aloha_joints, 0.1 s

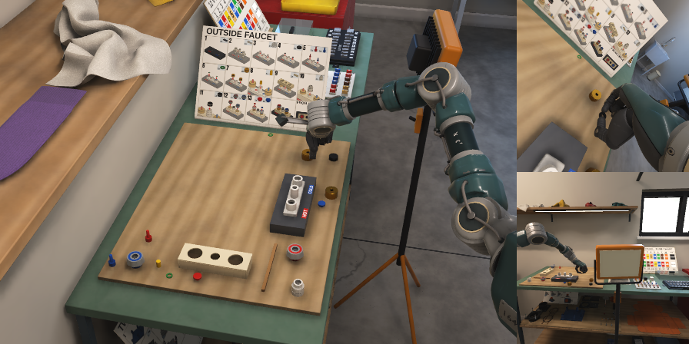R joints 45 125 -87 83 78 -57 97, 57 -788 83, -1 -1 -100, -54 -84 2, 4, tips 18 33 107, 18 59 108, 6 44 63, -10 42 56, -22 41 51. Torso joints 681. Base. Camera 895 458 1152, -37 -70 -60, -88 47 0
[0.793, 2.178, -1.526, 1.444, 1.354, -0.996, 1.686, 0.04, 0.018, 0.033, 0.107, 0.018, 0.059, 0.108, 0.006, 0.044, 0.063, -0.010, 0.042, 0.056, -0.022, 0.041, 0.051, 0.681, 0.000, 0.000, 0.000]

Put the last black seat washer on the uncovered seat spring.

[0.800, 2.241, -1.493, 1.561, 1.318, -0.938, 1.603, 0.00, 0.018, 0.038, 0.104, 0.019, 0.053, 0.105, 0.006, 0.044, 0.063, -0.010, 0.042, 0.057, -0.021, 0.041, 0.051, 0.681, 0.000, 0.000, 0.000]
